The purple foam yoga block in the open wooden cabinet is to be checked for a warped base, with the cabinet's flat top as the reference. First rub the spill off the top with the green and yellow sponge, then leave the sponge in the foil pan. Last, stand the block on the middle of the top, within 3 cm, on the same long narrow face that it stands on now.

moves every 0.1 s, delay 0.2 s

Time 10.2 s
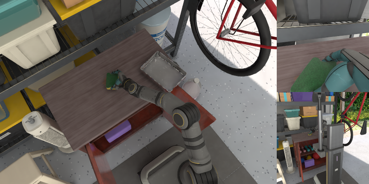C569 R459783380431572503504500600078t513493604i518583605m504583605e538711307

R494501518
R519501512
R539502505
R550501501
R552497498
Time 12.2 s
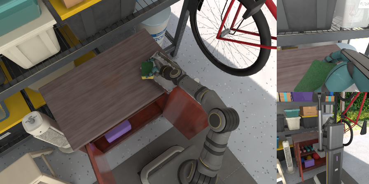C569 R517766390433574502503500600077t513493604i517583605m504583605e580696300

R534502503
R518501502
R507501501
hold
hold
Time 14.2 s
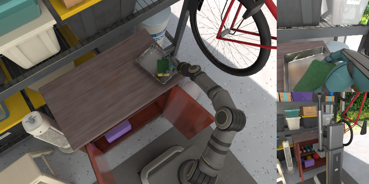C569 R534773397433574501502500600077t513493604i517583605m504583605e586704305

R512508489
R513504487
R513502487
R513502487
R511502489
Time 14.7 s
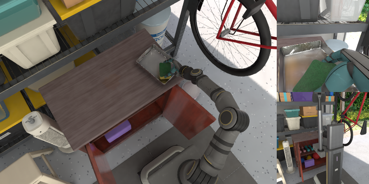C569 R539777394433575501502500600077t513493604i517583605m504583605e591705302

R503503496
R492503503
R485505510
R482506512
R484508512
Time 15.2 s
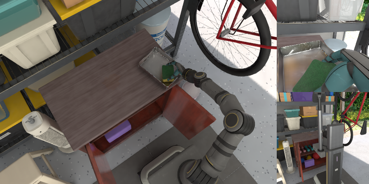C569 R540778392433575501502500600077t513493604i517583605m504583605e592705302

R488510509
R492509505
R496506503
hold
hold
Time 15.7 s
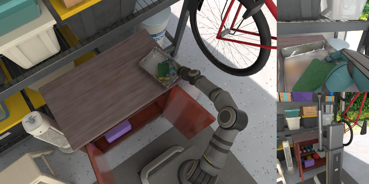C569 R535781395433574501502500600077t513493604i518583605m504583605e589708305

hold
Rt500500501i500503500m500503500
Rt500495499i500509498m500509499
Rt500488495i500515494m500516495
Rt500484490i500519489m500520490
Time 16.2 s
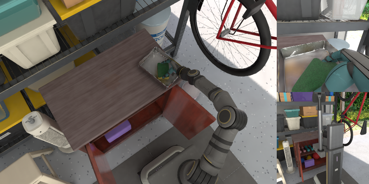C569 R535781396433575501502500600081t513491603i518586605m504586605e589708306

Rt499483488i500517488m500515491
Rt497493494i500506494m500506495
Rt500500499i500499500m500499500
Rt501503502m500498501
hold
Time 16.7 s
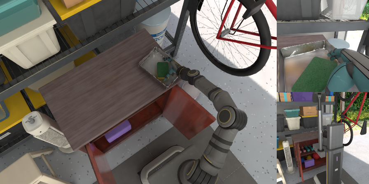C569 R535781396433575501502500600081t511473593i518606593m504606596e589708306

hold
hold
hold
hold
R500485500
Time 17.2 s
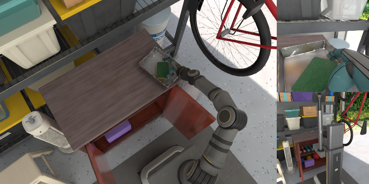C569 R535781396433575501502500600081t513475595i518603595m504604597e589708306

R500469498500499500500
R499459487501497500500
R498460473502494500500
R497472455504491501500
R495486440506487501500
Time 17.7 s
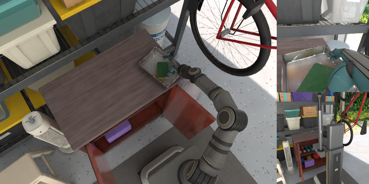C569 R535771394433575501500499600081t513475595i518603595m504604597e588700300

R494496431506485502500
R494499428507484502500
R494500427507484502500
R494501427507483502500
R494505428507483502500
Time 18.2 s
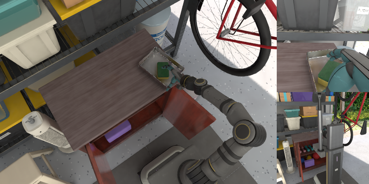C569 R533766368432574495483491598081t513475595i518603595m504604597e602696284

R494512432507483502500
R495529445506484502500
R496547461505486502500
R497562479504488502500
R498570490504490502500e521558525
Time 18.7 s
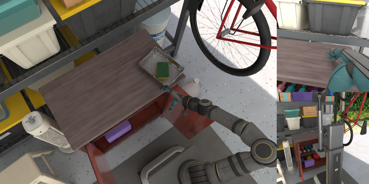C569 R532771341433573487462481590081t513475595i518603595m504604597e616705272

R498574497503492501500
R499575499503493500500
R499574500503493500500
R499571500503493500500
R499562499502494499500
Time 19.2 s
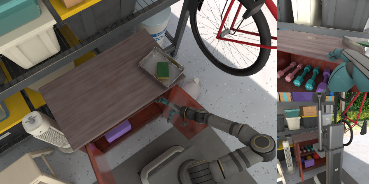C569 R531799337433572482451475584081t513475595i518603595m504604597e622731283

R499551499502496499500
R499533499
hold
hold
hold
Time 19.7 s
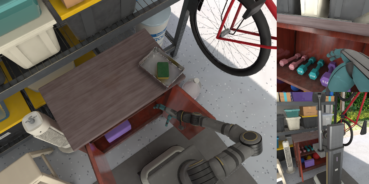C569 R531820337434572480446472579081t513475595i518603595m504604597e621745287

hold
R500501501
R500502501
R500505501
R500509500e499503502
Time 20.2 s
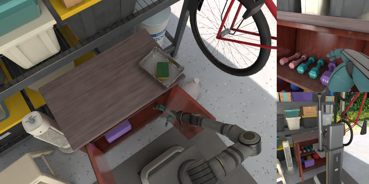C569 R531821337434573480445472579081t513475595i518603595m504604597e621746287

R500514500e499508502
R500520500e500514501
R499524501500499500500e501520500
R499529501e500526500
R499533501e500529500
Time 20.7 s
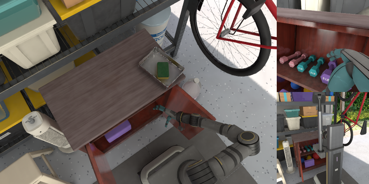C569 R531826337434573480446472579081t513475595i518603595m504604597e620751288

R500535500e500529500
R500534500e500528500
R500531500e500526500
R500528501e501523500
R500529501e501525500
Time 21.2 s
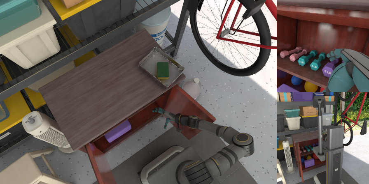C569 R531839337434573480445472579081t513475595i518603595m504604597e620764288

R500530501e501526499
R499530500e501527499
R499531500e501526499
R499529500e500525500
R500526500e500522500
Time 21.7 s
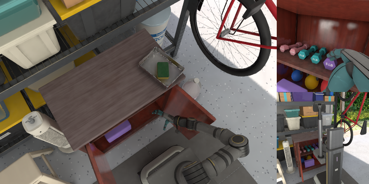C569 R531850337434573480445472579081t513475595i518603595m504604597e620776288

R500525500e501521500
R500527501e501523500
R500530501e500526500
R500528501e500524500
R500525500e501521499
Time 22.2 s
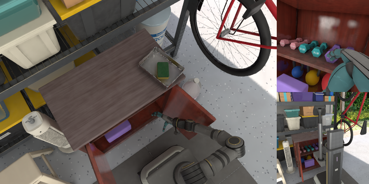C569 R531861337434573480445472579081t513475595i518603595m504604597e620786288

R500525500e501521499
R500526500e501522499
R499526500e501522500
R499529500e501525499
R499530500e500526500
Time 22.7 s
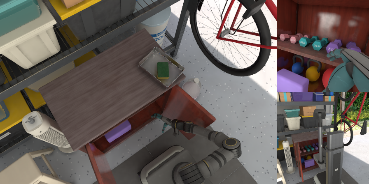C569 R531871337434573480445472579081t513475595i518603595m504604597e620795288

R500527501e500523500
R500524501e501520499
R500525500e501520500
R500528500e500524500
R500526500e501522499
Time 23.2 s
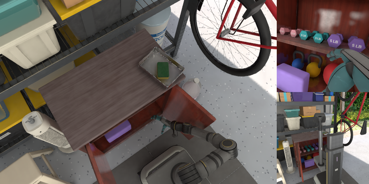C569 R531882337434573480445472579081t513475595i518603595m504604597e620807288

R500527501e500523500
R500524501e501520500
R500524500e501520500
R500522500e502519498
R500518500e501515499
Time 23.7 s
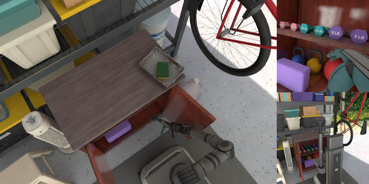C569 R531893337434573480445472579081t513475595i518603595m504604597e620817288

R500513500
R500508500e500504500
hold
hold
hold
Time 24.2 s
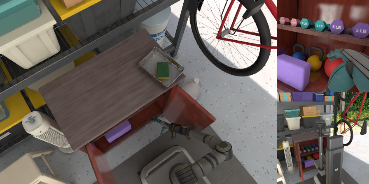C569 R531898337434573480445472579081t513475595i518603595m504604597e621822288

hold
R486506499t500496497i500503497m500503497
R471511497500501500500
R456516495i500503498
R447518494
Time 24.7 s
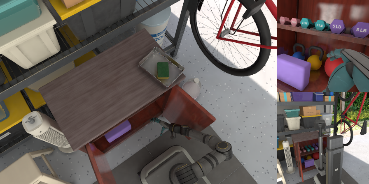C569 R529899337434573480445472579081t513474593i518605594m504605595e620825289

R442519493500501500500
R439520493
R438521492
R440521492500501499500
R450518494e470536506
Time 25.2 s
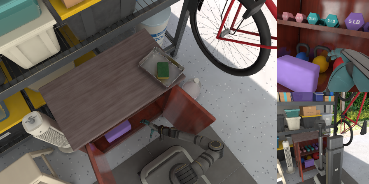C569 R507906334434572480446472579081t513472592i518607593m504607594e611844292

R462514495e475520511
R471511497e479507515
R474509497e481501517
R474509497500501501500e479499518
R466511496e471498523
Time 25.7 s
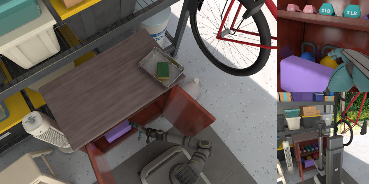C569 R489912331435573480446473580081t513472592i518607593m504607594e600854297

R458514495e461497527
R456514494e457497526
R461512495501501500500e460497521
R474508497e473496514
R486505499500501500500e485496508
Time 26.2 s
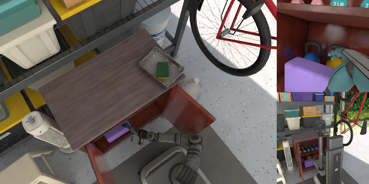C569 R474917329434573480446473580081t513472592i518607593m504607594e585854305

R495503500e495497504
Re499497503
hold
hold
R493505510t500502502i500498501e490496505
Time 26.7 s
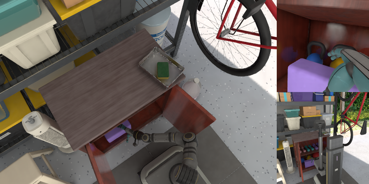C569 R469918328434573481447473580081t513472592i518607593m504607594e581854307

R485508519t500505503i500495503m500498501e479496508
R480511526t500502501i500497502e469496510
R479513527t500504502i500497502e467496509
R483515523t500511506i500493504m500496502e468496508
R487518517t500500501i500501500m500501500e471496506
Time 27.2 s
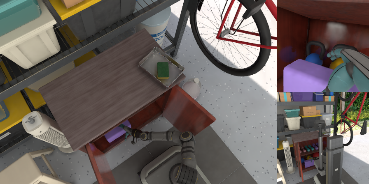C569 R464920334434573481447473580081t513475594i518603595m504606594e573854309

R492520512t500503502i500496502m500498501e475496504
R495522508t500494497i500504498m500500501e477497502
R497522505e479498501
R498520504e481499500
R499515503i500501499e487499500
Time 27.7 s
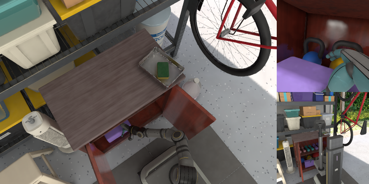C569 R459927340434573481447473580081t513477596i518602596m504604596e562854310

hold
hold
hold
hold
hold
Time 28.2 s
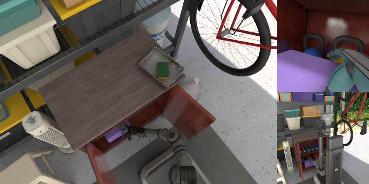C569 R459931340434573481447473580081t513475595i518604595m504604596e558854310

hold
Rt500505503i500495504m500495504
Rt500511506i500489507m500489507
Rt500510507i500488508m500488508
Rt500498499i500488506m500487505
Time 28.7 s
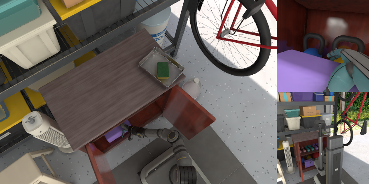C569 R459931340434573481447473580081t513477596i518601597m504601598e558854309

Rt500492495i500498501m500487503
Ri500501499m500488501
Rm500488500
Rt500500499i500499500m500497500
Rt500510505i499491503
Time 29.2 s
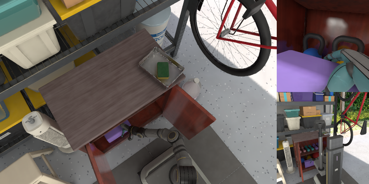C569 R459931341434573481447473580081t513475595i518594602m504582605e558854309

Rt500521508i499483505m500495500
Rt500527509i499480505m500490500
Rt501520505i499482503m500489499
R500496498t501517503i499477504m500484498e504492505
R501484496t500519502i499476502m500483498e508479512
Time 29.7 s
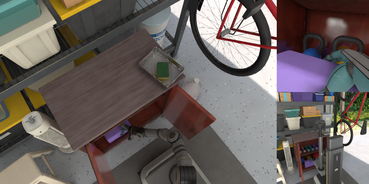C569 R459931341433572482448472580075t513494603i518585605m504578605e558854309

R504473492t499520502i500478501m500484498e510466519
R509469485i500482500m500489498e514460520
R517474473t501521501i500487500
R523482460500499500500t502530502i500482497m500484497
R527488451
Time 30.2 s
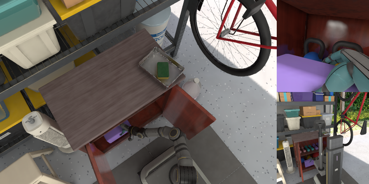C569 R461923337433572482447472580061t511496604i518572607m503568605e562843315

R528490446500498500500
R527489445
R526487447
R523487452
R519489459499498500500
